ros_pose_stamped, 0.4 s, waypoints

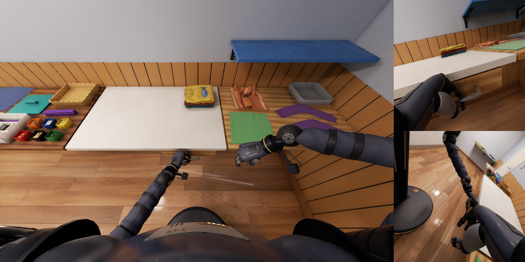R 349 -207 912, 0 -5 -100, -2 100 -5, 14, tips 15 26 124, 15 68 126, 6 43 74, -10 40 66, -22 39 59. L 462 45 731, 33 -49 -81, -93 0 -38, 0, tips 15 -35 125, 17 -53 125, 7 -45 62, -10 -42 56, -22 -42 51. Base. Head 0 53. Camera 124 0 1461, 60 0 -80, 0 -100 0
right_pose: {position: {x: 0.3490, y: -0.2067, z: 0.9119}, orientation: {x: -0.009, y: 1.000, z: -0.024, w: 0.001}}
right_gripper: {position: 0.0145}
right_thumb: {thumb_x: 0.0150, thumb_y: 0.0260, thumb_z: 0.1244}
right_index: {index_x: 0.0148, index_y: 0.0676, index_z: 0.1258}
right_middle: {middle_x: 0.0063, middle_y: 0.0433, middle_z: 0.0740}
right_ring: {ring_x: -0.0100, ring_y: 0.0401, ring_z: 0.0659}
right_little: {little_x: -0.0216, little_y: 0.0387, little_z: 0.0591}
left_pose: {position: {x: 0.4623, y: 0.0453, z: 0.7314}, orientation: {x: 0.639, y: -0.705, z: 0.307, w: 0.042}}
left_gripper: {position: 0.0000}
left_thumb: {thumb_x: 0.0149, thumb_y: -0.0347, thumb_z: 0.1246}
left_index: {index_x: 0.0170, index_y: -0.0534, index_z: 0.1248}
left_middle: {middle_x: 0.0068, middle_y: -0.0449, middle_z: 0.0623}
left_ring: {ring_x: -0.0101, ring_y: -0.0424, ring_z: 0.0560}
left_little: {little_x: -0.0220, little_y: -0.0419, little_z: 0.0507}
base: {forward: 0.0000, left: 0.0000, turn_left: 0.000}
head: {pan: -0.002, tilt: 0.931}

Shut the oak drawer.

right_pose: {position: {x: 0.3491, y: -0.2068, z: 0.9120}, orientation: {x: -0.008, y: 1.000, z: -0.024, w: -0.001}}
right_gripper: {position: 0.0143}
right_thumb: {thumb_x: 0.0147, thumb_y: 0.0257, thumb_z: 0.1240}
right_index: {index_x: 0.0146, index_y: 0.0672, index_z: 0.1258}
right_middle: {middle_x: 0.0061, middle_y: 0.0434, middle_z: 0.0739}
right_ring: {ring_x: -0.0100, ring_y: 0.0402, ring_z: 0.0664}
right_little: {little_x: -0.0209, little_y: 0.0386, little_z: 0.0587}
left_pose: {position: {x: 0.4628, y: 0.0471, z: 0.7354}, orientation: {x: 0.640, y: -0.705, z: 0.302, w: 0.042}}
left_thumb: {thumb_x: 0.0156, thumb_y: -0.0339, thumb_z: 0.1248}
left_index: {index_x: 0.0177, index_y: -0.0522, index_z: 0.1244}
left_middle: {middle_x: 0.0067, middle_y: -0.0446, middle_z: 0.0632}
left_ring: {ring_x: -0.0097, ring_y: -0.0412, ring_z: 0.0570}
left_little: {little_x: -0.0215, little_y: -0.0415, little_z: 0.0509}
